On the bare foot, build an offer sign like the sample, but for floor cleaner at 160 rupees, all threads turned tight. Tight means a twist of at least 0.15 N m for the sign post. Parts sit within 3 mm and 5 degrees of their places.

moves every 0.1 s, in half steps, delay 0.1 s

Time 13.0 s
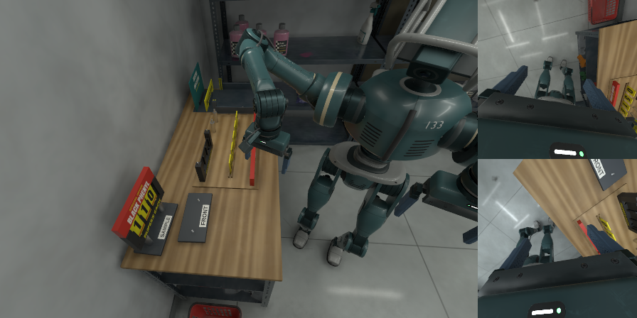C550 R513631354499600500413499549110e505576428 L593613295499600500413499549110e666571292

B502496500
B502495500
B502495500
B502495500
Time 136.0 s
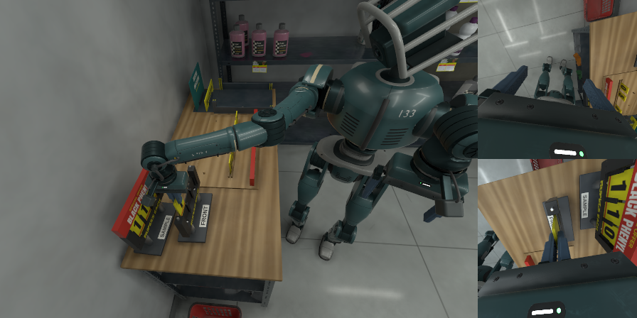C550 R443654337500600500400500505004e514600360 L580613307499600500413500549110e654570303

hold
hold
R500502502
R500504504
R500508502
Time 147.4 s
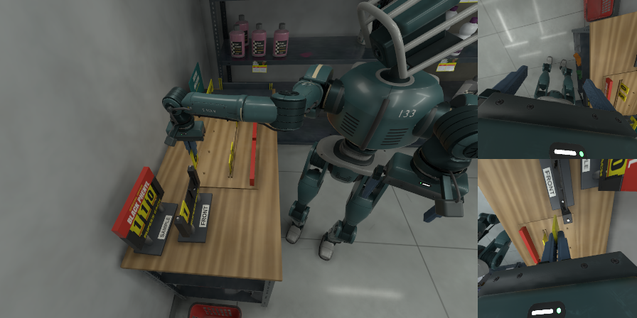C550 R451642375501600501400500506004e525586359 L580613307499600500413500549110e654570303

R466498396
R470526411
R476556433
R485566464
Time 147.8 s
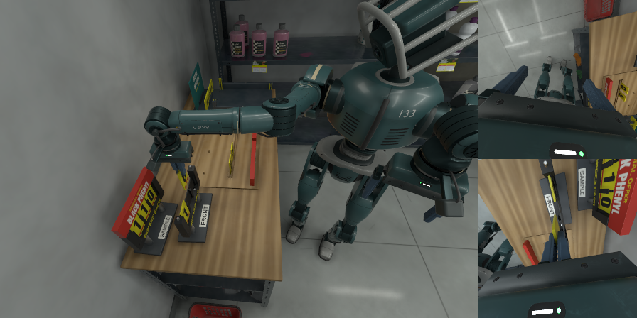C550 R445644355501600501400501506004e520591359 L580613307499600500413499549110e654570303

R495558489
R500534500498500502500
R500514500
hold
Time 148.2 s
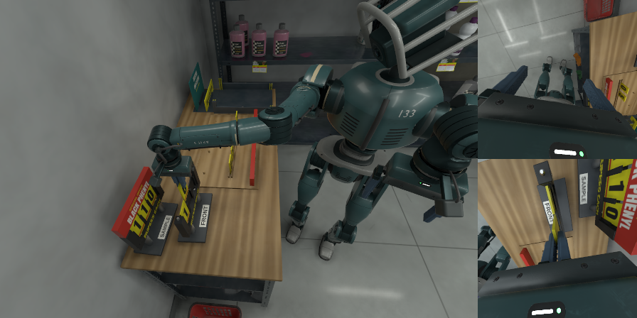C550 R444654352500600500400500506004e519597358 L580613307499600500413500549110e654570303

hold
R500500502
hold
hold
hold
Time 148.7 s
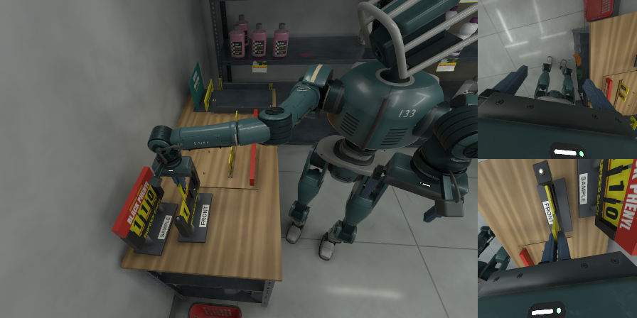C550 R444654352500600500400500506004e518597358 L580613307499600500413500549110e654570303

R502502502
R502506504500498500500
R502508504
R502510502
R500510500
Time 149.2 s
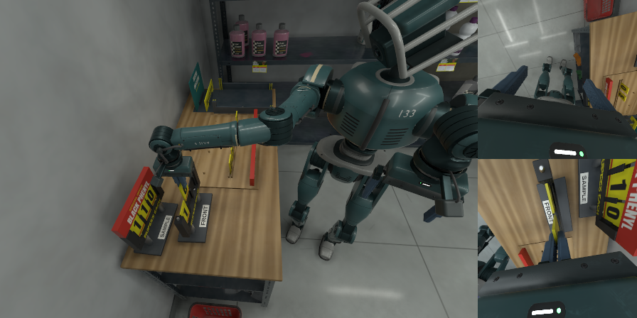C550 R444656352500600500400500505004e519598358 L580613307499600500413500549110e654570303

R500510500
R500512500
R500512500
R500510500
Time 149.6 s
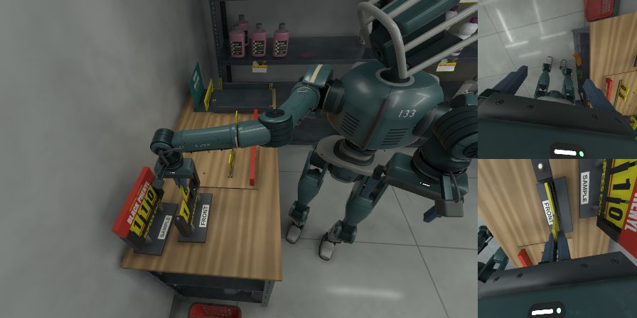C550 R444658352500600500400500505004e519599357 L580613307499600500413500549110e654570303

R500510500
R500508500
hold
hold
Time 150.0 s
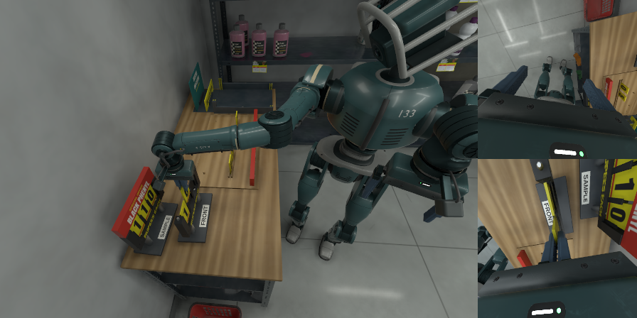C550 R444660352500600500400500505004e519600357 L580613307499600500413500549110e654570303

hold
R500520502e496500502
R500540502e496512500
R500548500
R500546500
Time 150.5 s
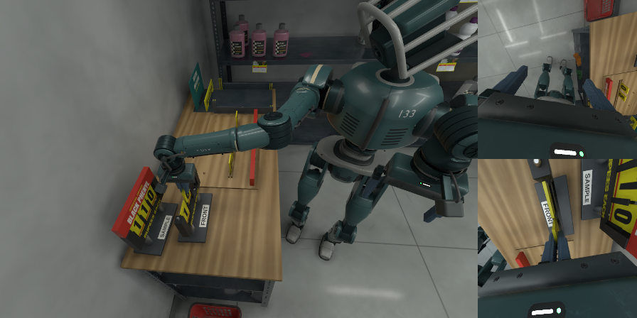C550 R444665352500600500400500505004e518601357 L580613307499600500413499549110e654570303

R500536500
R500524500
R500512500
hold
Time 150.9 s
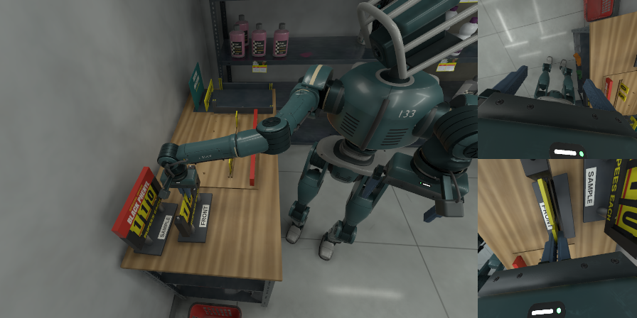C550 R444672352500600500400500505004e518605357 L580613307499600500413499549110e654570303

hold
R498502500
hold
hold
hold
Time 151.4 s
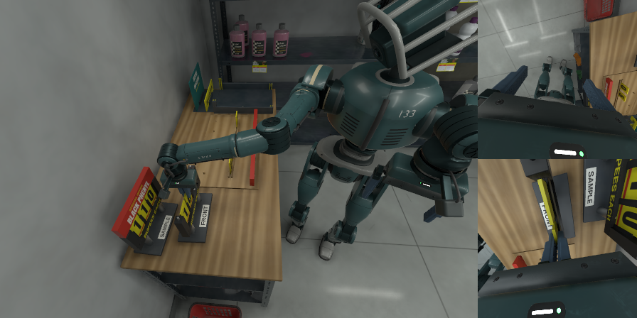C550 R444672352500600500400500505004e518605357 L580613307499600500413499549110e654570303

R500500500
hold
hold
hold
R500500500500500500516
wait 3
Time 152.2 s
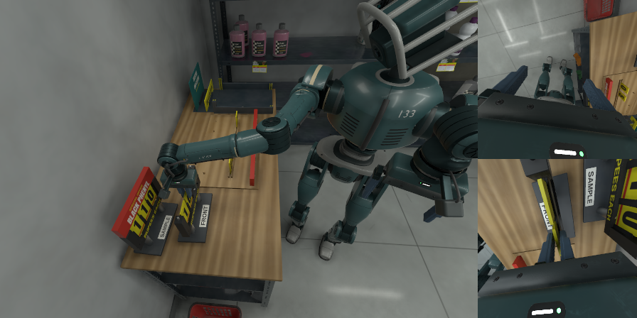C550 R444672352500600500400500505016e518605357 L580613307499600500413500549110e654570303

hold
hold
R500460500
R504422504500500500503
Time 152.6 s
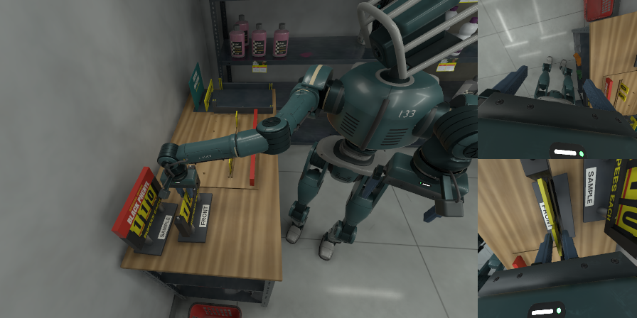C550 R444672352500600500400500505020e518605357 L580613307499600500413500549110e654570303

R517416528
R533440553500500500504
R543468573
R548492585500502500504
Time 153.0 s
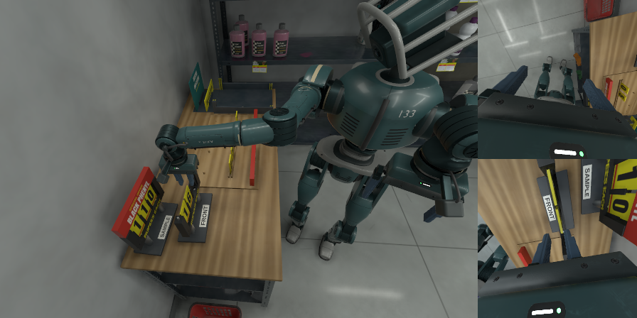C550 R447657358500600499400500505027e522596356 L580613307499600500413500549110e654570303

R552508589
R552516589502502498500e522484496
R552520589502502498500
R552526587
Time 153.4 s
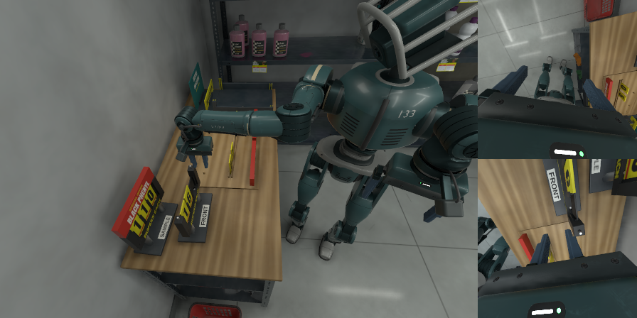C550 R458657376500600499400500506031e529591354 L580613307500600500413500549110e654570303

R550530587500502500500
R550532585
R548536585502502500500
R546542581e475502510
